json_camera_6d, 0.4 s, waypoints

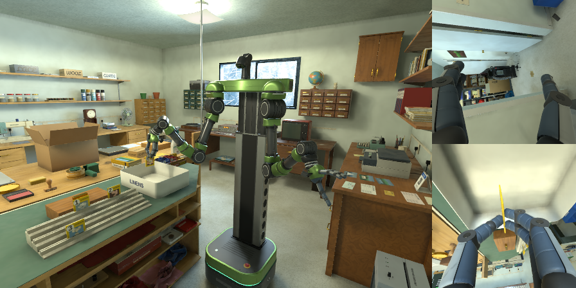R -434 76 1485, -13 98 -13, 84 4 -55, 0, tips 0 -8 145, 12 7 146, -12 7 146. L 501 194 954, 30 50 -81, -11 86 49, 126, tips 0 75 145, 12 -74 147, -12 -74 147. Base. Camera 587, 1 -98 -22
{"right": {"position": [-0.434, 0.076, 1.485], "rotation": [0.532, 0.176, 0.828, 0.837, 0.039, -0.546], "gripper": 0.000, "thumb": [0.000, -0.008, 0.145], "index": [0.012, 0.007, 0.146], "middle": [-0.012, 0.007, 0.146]}, "left": {"position": [0.501, 0.194, 0.954], "rotation": [-0.949, 0.058, -0.310, -0.108, 0.864, 0.493], "gripper": 0.126, "thumb": [0.000, 0.075, 0.145], "index": [0.012, -0.074, 0.147], "middle": [-0.012, -0.074, 0.147]}, "base": [0.000, 0.000, 0.000]}

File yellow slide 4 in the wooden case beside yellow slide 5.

{"right": {"position": [-0.416, 0.041, 1.644], "rotation": [0.525, 0.201, 0.827, 0.839, 0.038, -0.542], "gripper": 0.000, "thumb": [0.000, 0.000, 0.141], "index": [0.012, 0.001, 0.144], "middle": [-0.012, -0.001, 0.142]}, "left": {"position": [0.501, 0.194, 0.954], "rotation": [-0.949, 0.057, -0.310, -0.109, 0.864, 0.492], "gripper": 0.126, "thumb": [0.000, 0.075, 0.145], "index": [0.012, -0.074, 0.147], "middle": [-0.012, -0.074, 0.147]}, "base": [0.000, 0.000, 0.000]}
